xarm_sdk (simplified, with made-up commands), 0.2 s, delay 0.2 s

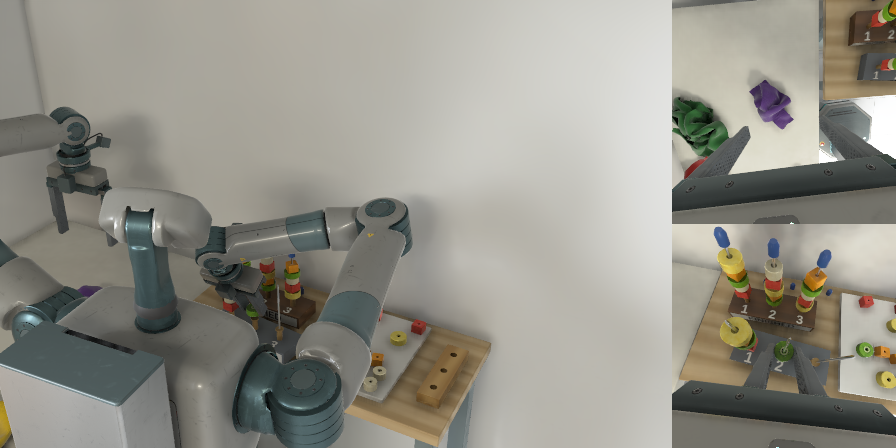R 514 112 95, 50 -2 -86, -3 -100 0, 35. L 446 495 229, 0 0 -100, 0 -100 0, 128. Base. Camera -693 -616 1090, 80 35 -49, 40 -91 1
right.set_servo_cartesian([514.3, 112.4, 94.9, -180.0, -30.1, -1.9])
right.set_gripper_position(235)
left.set_servo_cartesian([446.5, 495.0, 229.0, 179.9, 0.1, 0.0])
left.set_gripper_position(850)
base.move(0.0, 0.0, 0.0)

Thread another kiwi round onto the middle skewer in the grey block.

right.set_servo_cartesian([513.9, 112.7, 79.1, -179.9, -30.1, -1.9])
right.set_gripper_position(225)
left.set_servo_cartesian([446.2, 495.1, 229.0, 179.9, 0.2, 0.0])
base.move(0.0, 0.1, 0.0)
